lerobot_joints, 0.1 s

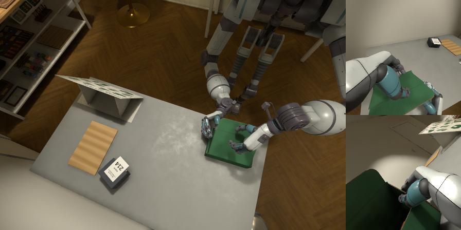R joints 32 16 -30 105 -78 -48 168, 764 -117 949, 93 36 12, 33 -92 21, 0, tips 24 48 153, 30 68 156, 6 66 154. L joints 92 34 -58 102 63 -75 70, 768 -21 1075, -17 -49 -85, -98 4 18, 49, tips 21 -23 153, 30 -93 154, 6 -93 155. Torso joints 464. Base. Camera 1071 -173 1893, -33 -19 -93, -40 92 -5
{"right_j1.pos": 31.8, "right_j2.pos": 15.7, "right_j3.pos": -29.8, "right_j4.pos": 105.5, "right_j5.pos": -77.9, "right_j6.pos": -47.8, "right_j7.pos": 168.0, "right_grip.pos": 0, "right_thumb_x.pos": 24.1, "right_thumb_y.pos": 48.1, "right_thumb_z.pos": 153.0, "right_index_x.pos": 29.6, "right_index_y.pos": 68.0, "right_index_z.pos": 155.9, "right_middle_x.pos": 5.7, "right_middle_y.pos": 66.2, "right_middle_z.pos": 153.9, "left_j1.pos": 91.6, "left_j2.pos": 33.9, "left_j3.pos": -58.0, "left_j4.pos": 102.2, "left_j5.pos": 63.3, "left_j6.pos": -74.8, "left_j7.pos": 69.6, "left_grip.pos": 41, "left_thumb_x.pos": 21.4, "left_thumb_y.pos": -23.5, "left_thumb_z.pos": 153.2, "left_index_x.pos": 30.0, "left_index_y.pos": -92.6, "left_index_z.pos": 154.3, "left_middle_x.pos": 5.6, "left_middle_y.pos": -92.5, "left_middle_z.pos": 154.5, "t1.pos": 464.4, "forward.pos": 0.0, "left.pos": 0.0, "turn_left.pos": 0.0}

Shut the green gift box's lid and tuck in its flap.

{"right_j1.pos": 31.8, "right_j2.pos": 15.9, "right_j3.pos": -29.9, "right_j4.pos": 105.4, "right_j5.pos": -77.7, "right_j6.pos": -47.6, "right_j7.pos": 167.8, "right_grip.pos": 0, "right_thumb_x.pos": 21.1, "right_thumb_y.pos": 76.7, "right_thumb_z.pos": 140.0, "right_index_x.pos": 28.7, "right_index_y.pos": 49.0, "right_index_z.pos": 147.9, "right_middle_x.pos": 6.2, "right_middle_y.pos": 63.7, "right_middle_z.pos": 152.9, "left_j1.pos": 90.6, "left_j2.pos": 35.4, "left_j3.pos": -59.5, "left_j4.pos": 107.7, "left_j5.pos": 57.1, "left_j6.pos": -75.8, "left_j7.pos": 79.4, "left_grip.pos": 41, "left_thumb_x.pos": 21.2, "left_thumb_y.pos": -22.6, "left_thumb_z.pos": 153.0, "left_index_x.pos": 30.1, "left_index_y.pos": -92.6, "left_index_z.pos": 154.3, "left_middle_x.pos": 5.6, "left_middle_y.pos": -92.5, "left_middle_z.pos": 154.2, "t1.pos": 464.2, "forward.pos": 0.0, "left.pos": 0.0, "turn_left.pos": 0.0}
